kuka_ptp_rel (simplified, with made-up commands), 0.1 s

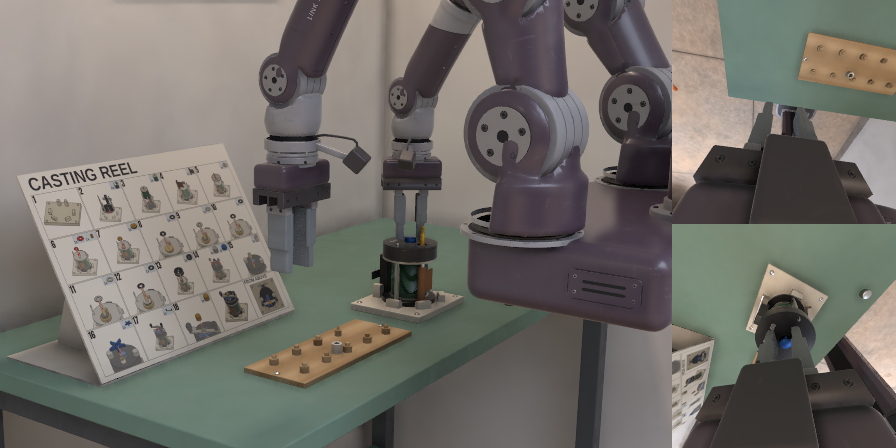R joints 10 32 27 87 0 34 43, 471 -259 977, -1 0 -100, -79 -61 0, 23. L joints 0 8 31 112 0 29 0, 369 189 1033, 0 0 -100, -1 -100 0, 32. Torso joints 795. Base. Camera -401 1183 1348, 57 -80 -21, -81 -58 1

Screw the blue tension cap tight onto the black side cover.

R: PTP_REL {A1 -0.17, A2 -0.02, A3 0.03, A4 -0.08, A5 0.15, A6 -0.05, A7 -12.78}
